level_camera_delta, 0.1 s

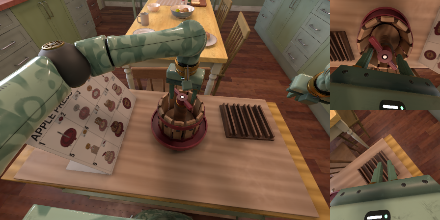R 473 362 350, 29 82 49, 85 1 -52, 14. L 64 370 351, 0 100 1, -95 0 31, 67. Base. Head 7 52. Camera 596, 0 78 62, 100 0 0

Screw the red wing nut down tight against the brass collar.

R500500500 L498475500
